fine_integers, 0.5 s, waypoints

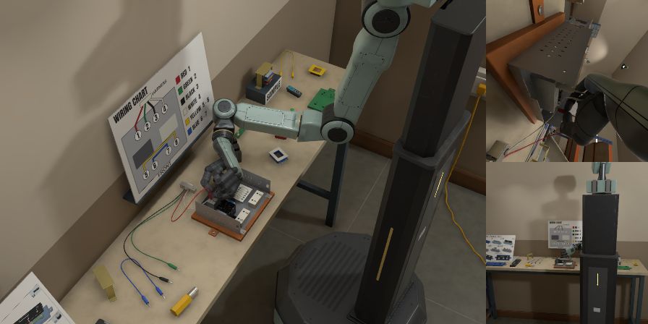R 339 405 79, 7 92 -39, -100 8 2, 0, tips 21 44 129, 26 65 131, 9 53 77, -13 51 68. Base. Camera -427 1306 1472, 40 -56 -73, -81 -59 0
33923,40538,7896,-14210,15604,9608,0,2100,4396,12894,2588,6480,13123,850,5327,7685,-1336,5102,6842,0,0,0

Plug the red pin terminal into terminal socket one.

33983,40694,8404,-14110,15734,9669,129,2200,4196,12894,2388,7080,13123,778,5256,8832,-1331,4875,7870,5,-1,3
